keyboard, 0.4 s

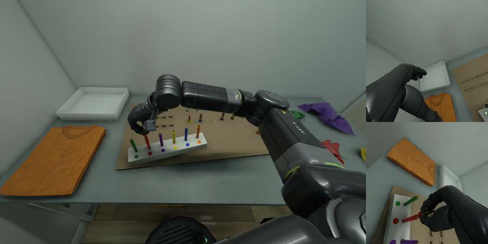R -145 394 326, -2 100 9, -98 -3 19, 6, tips 16 37 124, 24 57 125, 6 59 125, -10 43 56, -22 42 51. L -296 1 357, 0 100 0, 29 0 -96, 96, tips 15 12 123, 21 -106 124, 4 -106 125, -13 -107 122, -28 -104 102. Base. Head -17 44. Camera 1373, 1 72 69, 100 -1 0

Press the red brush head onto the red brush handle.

R> d1 f10 k1 l1 x6
